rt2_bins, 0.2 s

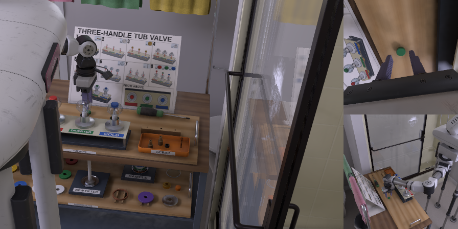R 739 -191 900, -1 0 -100, -99 17 1, 39. Base. Camera -644 -339 1700, 85 -10 -52, -8 -99 7

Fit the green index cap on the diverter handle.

0 129 129 114 128 128 128 164 128 128 128
